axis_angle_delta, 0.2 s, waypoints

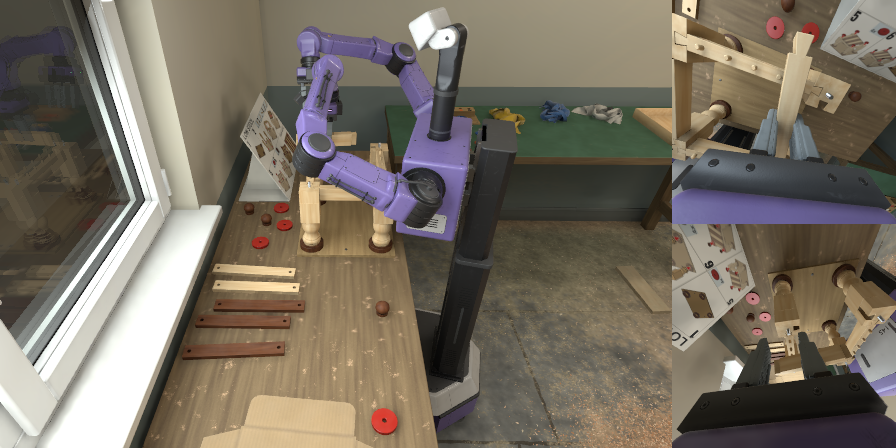R 491 -166 342, -13 41 -90, -95 -31 0, 40. L 399 -31 299, 3 1 -100, 42 -91 0, 21. Base. Camera 14 1183 897, 22 -77 -60, -96 -28 0

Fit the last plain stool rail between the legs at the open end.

right position: 0.0 0.0 0.0; rotation: 0.96 -0.24 -0.12 0.1
left position: -3.1 -5.9 -0.7; rotation: -0.05 0.15 -0.99 7.1; gripper: 0.8
base: 0.0 0.0 0.0
